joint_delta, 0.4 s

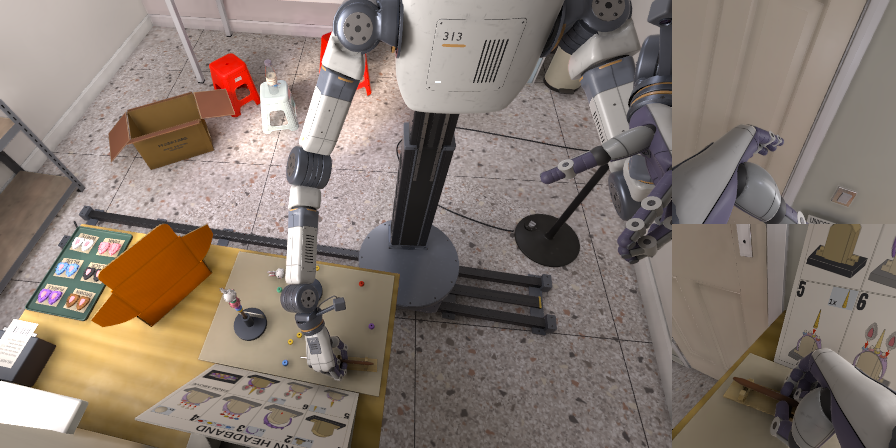R joints 21 22 -20 51 74 -34 -17, 602 -239 16, 2 53 -85, 100 -3 0, 0, tips 18 33 106, 19 54 108, 7 44 73, -10 40 65, -21 39 59. L joints 59 16 -22 122 30 -88 84, 571 42 678, 42 -78 -46, -91 -34 -25, 96, tips 15 12 123, 21 -106 124, 4 -106 125, -13 -107 122, -28 -104 102. Torso joints 897. Base. Camera 833 -199 1032, -54 -8 -84, -7 100 -5

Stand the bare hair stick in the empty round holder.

R494508497523487496526499t500504498i500497499m500500495r500500496l501500496 Lm500500500 B500500500
